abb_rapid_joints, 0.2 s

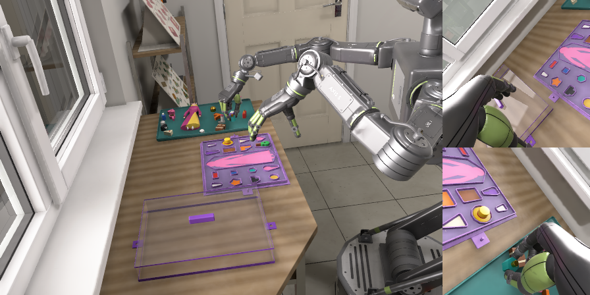R joints 89 27 -93 44 111 -54 -33, 686 -192 64, 0 0 -100, 72 69 0, 7, tips 15 30 124, 16 61 126, 6 44 68, -10 40 60, -21 40 54. L joints 102 68 -72 117 79 -89 47, 454 288 241, 0 0 -100, -100 0 0, 96, tips 15 12 123, 21 -106 124, 4 -106 125, -13 -107 122, -28 -104 102. Torso joints 303. Base. Camera 343 1257 762, 23 -84 -49, -97 -21 -11
T_ROB_R: MoveAbsJ [89.1,26.6,-93.4,44.1,111.4,-54.0,-33.2], vmax, fine, tool0;
T_ROB_R: g_MoveTo 7.4;
T_ROB_R: Set_thumb [15.1,29.9,124.4];
T_ROB_R: Set_index [16.0,60.7,125.7];
T_ROB_R: Set_middle [6.4,43.8,67.8];
T_ROB_R: Set_ring [-9.7,40.1,59.6];
T_ROB_R: Set_little [-21.1,40.0,54.0];
T_ROB_L: MoveAbsJ [101.6,67.6,-71.6,116.6,79.3,-89.5,47.4], vmax, fine, tool0;
T_ROB_L: g_MoveTo 96.0;
T_ROB_L: Set_thumb [15.1,12.0,123.1];
T_ROB_L: Set_index [21.1,-105.7,124.2];
T_ROB_L: Set_middle [4.0,-106.2,125.3];
T_ROB_L: Set_ring [-12.5,-106.9,121.5];
T_ROB_L: Set_little [-28.1,-104.4,102.2];
Set_torso [303.5];
Set_base [0.0,0.0,0.0];

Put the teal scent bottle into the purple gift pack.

T_ROB_R: MoveAbsJ [94.5,27.0,-99.5,54.0,111.3,-51.3,-23.3], vmax, fine, tool0;
T_ROB_R: g_MoveTo 0.0;
T_ROB_R: Set_thumb [16.0,42.0,121.3];
T_ROB_R: Set_index [17.6,49.3,122.2];
T_ROB_R: Set_middle [6.4,43.8,64.8];
T_ROB_R: Set_ring [-9.7,41.1,56.6];
T_ROB_R: Set_little [-21.1,41.0,52.0];
T_ROB_L: MoveAbsJ [102.3,67.2,-71.3,115.9,79.8,-90.3,47.0], vmax, fine, tool0;
Set_torso [296.6];
